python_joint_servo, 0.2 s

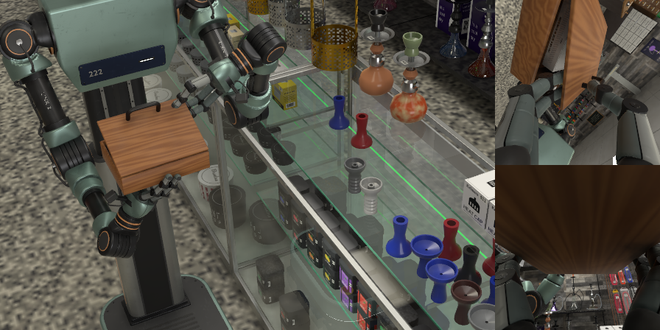R joints 19 -9 65 137 -93 -2, 514 -32 1304, -1 57 82, 100 6 -3, 126, tips 0 -82 141, 12 84 139, -12 81 142. L joints 41 4 110 -98 110 -2, 484 45 1401, 0 -91 -42, 49 -37 79, 27, tips 0 22 145, 12 -21 147, -12 -22 146. Torso joints 912. Camera 1886 -327 2253, -77 28 -58, 39 92 -7
right.servo_j([0.333, -0.154, 1.140, 2.394, -1.624, -0.042])
right.gripper.move(0.126)
right.move_thumb(0.000, -0.082, 0.141)
right.move_index(0.012, 0.084, 0.139)
right.move_middle(-0.012, 0.081, 0.142)
left.servo_j([0.715, 0.078, 1.924, -1.715, 1.926, -0.027])
left.gripper.move(0.027)
left.move_thumb(0.000, 0.022, 0.145)
left.move_index(0.012, -0.021, 0.147)
left.move_middle(-0.012, -0.022, 0.146)
torso.move(0.912)

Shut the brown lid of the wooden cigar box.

right.servo_j([0.333, -0.154, 1.144, 2.393, -1.622, -0.040])
right.move_thumb(0.000, -0.055, 0.149)
right.move_index(0.012, 0.071, 0.145)
right.move_middle(-0.012, 0.057, 0.150)
left.servo_j([0.644, 0.088, 2.013, -1.758, 1.891, -0.133])
left.gripper.move(0.026)
left.move_thumb(0.000, 0.022, 0.146)
left.move_middle(-0.012, -0.021, 0.147)
